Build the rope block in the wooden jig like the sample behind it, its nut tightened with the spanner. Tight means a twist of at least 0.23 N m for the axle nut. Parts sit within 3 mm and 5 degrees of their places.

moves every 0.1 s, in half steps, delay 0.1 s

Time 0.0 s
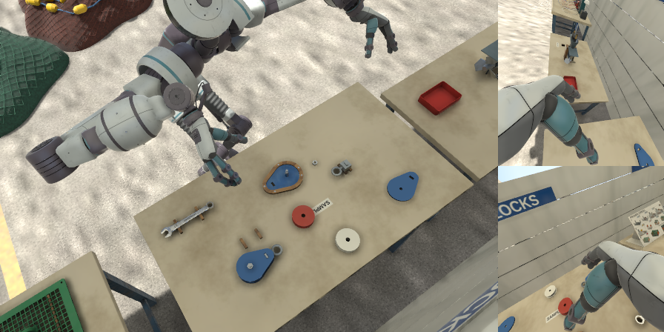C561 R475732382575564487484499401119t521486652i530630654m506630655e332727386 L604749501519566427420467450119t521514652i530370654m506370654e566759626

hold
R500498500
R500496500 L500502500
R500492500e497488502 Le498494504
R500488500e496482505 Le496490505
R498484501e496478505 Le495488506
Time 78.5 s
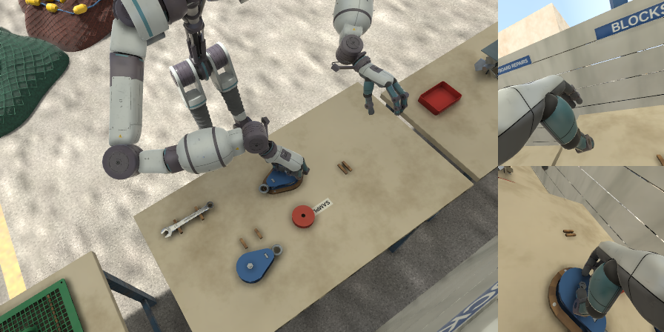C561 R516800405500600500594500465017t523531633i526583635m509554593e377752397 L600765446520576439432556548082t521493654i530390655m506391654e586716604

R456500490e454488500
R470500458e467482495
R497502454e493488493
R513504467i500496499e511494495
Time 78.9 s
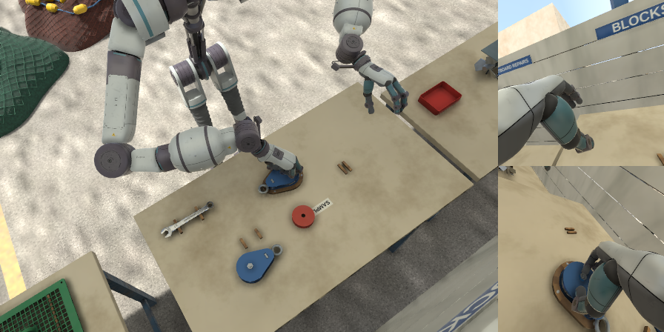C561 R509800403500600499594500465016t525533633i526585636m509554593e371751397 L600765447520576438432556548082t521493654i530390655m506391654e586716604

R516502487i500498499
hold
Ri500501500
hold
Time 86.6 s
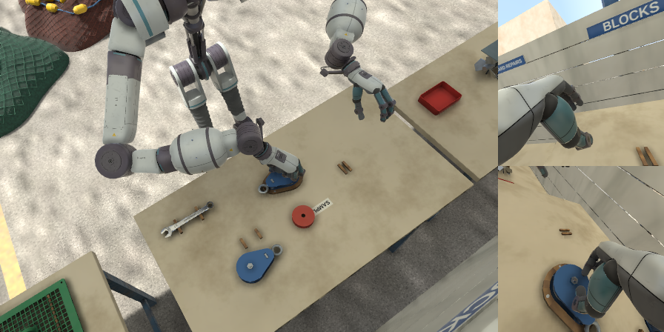C561 R511795400500600500594500465014t525534633i526583635m509554593e372749395 L586766440518579442433553552065t521485654i530399655m506401655e586728597

R446444473499504497500 L376510437513506502500t500491500i500511500m500505500e483596397
R420446458498506496500 L376508437513506502500t500491500i500506500m500505500e477594385
R398452447497508493500 L373508438514506500500t500497500i500504500e470590378
R384460443498510492500 L373510438516506501500t500496500e461584369
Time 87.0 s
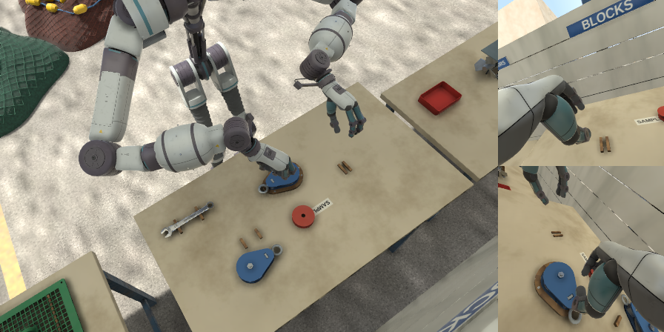C561 R501783394501600498592498462014t525534633i526583635m509554593e361740393 L561768427516585449434547558043t521474654i530411655m506410655e582749575

R379468440496516488500 L376506437513504502500t500496499i500504499m500502499e454574365
R377482438496522485500 L377508438513504502500t500498500i500501500m500501500e447564365
R377490438495524482500 L376510440513506502500e440556365
R376488437495522479500 L377508438513506502500t500501500e432546365
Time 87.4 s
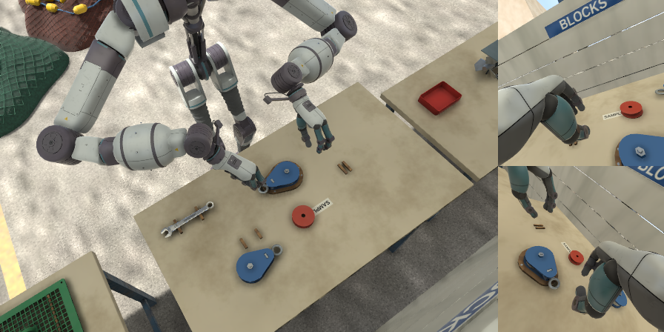C561 R475776381510599494587489451014t525534633i526583635m509554593e331727401 L534771414513590458436540565036t521470653i530415654m506413654e572765546

R375490439496522481500 L376510440516504501500e426536367
R375488439496524481500 L376508440514504500500e421526371
R377490438495524479500 L377508438513504502500e418520379
R378494441494524481500 L381512441513504502500e415514387
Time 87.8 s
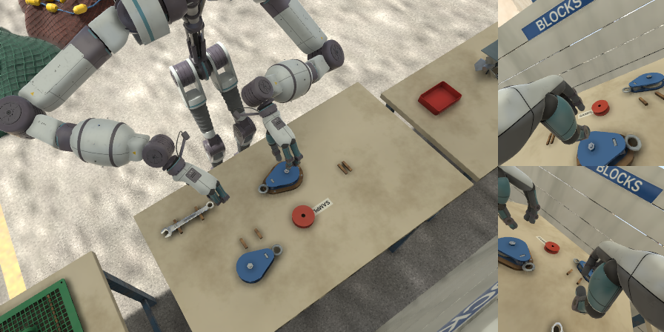C561 R448773367523597488574474438014t525534633i526583635m509554593e306706416 L507773401511594467438532571037t521471653i530414655m506413655e556773517

R388490443495522482500 L390506445512504501500e419506399
R397492449497520483500 L398506450511504502500e421500413
R401494450496520485500e471436543 L400508451511504502500e420498422
R397490449496520485500e471456546 L398506450512506501500e416492424
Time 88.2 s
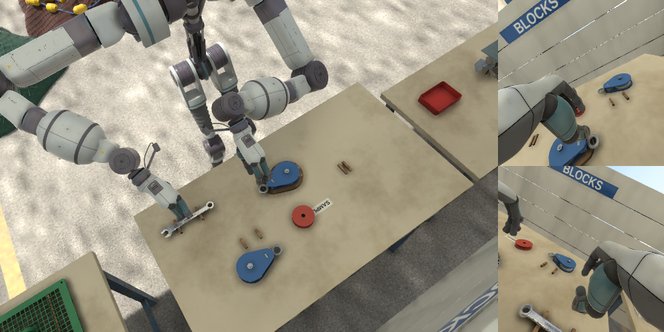C561 R424771355533592480559463428014t525534633i526583635m509554593e295684427 L483775390509597476439525575037t521471653i530414655m506413655e538775495

R390490445495522482500 L395508448512506501500e413490426
R391492447495520482500 L394508450511504502500e423478425
R397492449497520483500 L394508450511504502500e449448415
R396490446496520485500 L396504446511504502500e467416400
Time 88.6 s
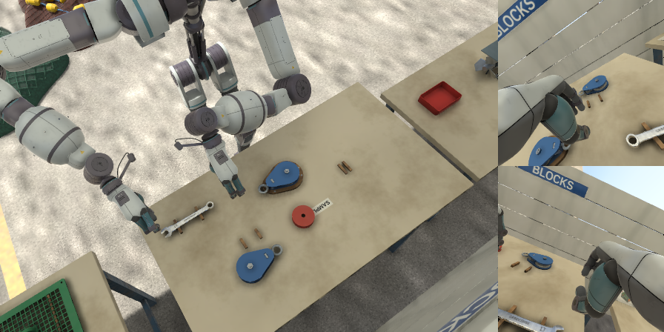C561 R401769343541587471543454422015t525534633i526583635m509554593e288677437 L460778379507599485442517579037t521471653i530414655m506413655e520772478

R393492444494522484500 L393508444511504502500e463398398
R398494447494520484500 L395522448511504502500e458402409
R409492455496518485500 L406530453511504502500e456410426
R432496468498514489500e490514522 L430546464509504504500e463434448
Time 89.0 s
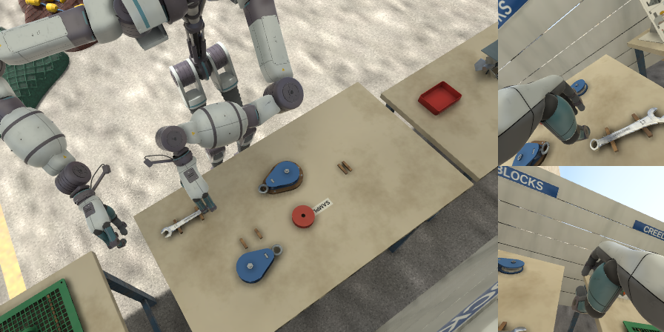C561 R379766331546580462525447419015t525534633i526583635m509554593e284679447 L437780367507599493444510582037t521471653i530414655m506413655e510752457

R459494479497510493500e490524522 L453548473507504504500e473456469
R479496488498506496500e492528519 L469552481507502504500e476486486
R492496494e495516511 L480542487504502505500e478504497
L487532494e488510504
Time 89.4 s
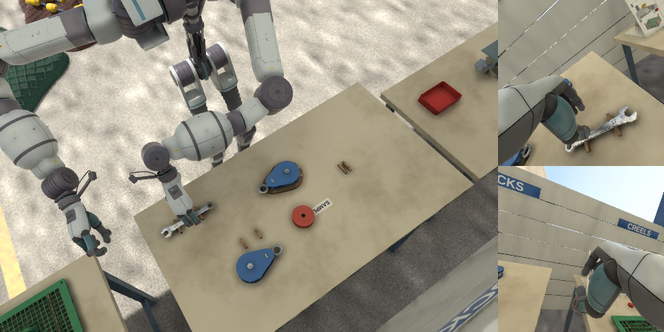C561 R368765326548577457515445418015t525534633i526583635m509554593e281683451 L424791361506600499445504584037t521471653i530414655m506414655e502742449

hold
L500504500
hold
hold
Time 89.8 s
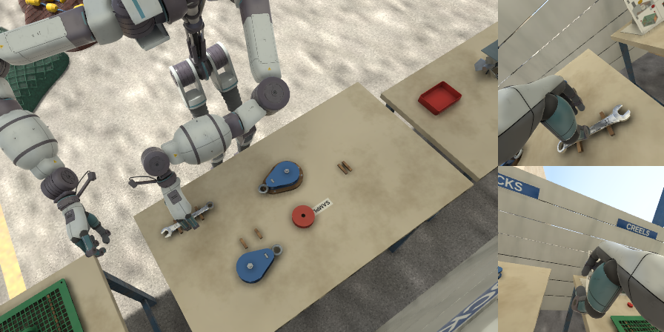C561 R368765326548577457515444418015t525534633i526583635m509554593e281684452 L423795360504600500446502584037t521471653i530414655m506414655e500743449

hold
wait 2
L498510506
L496522509
L497532512
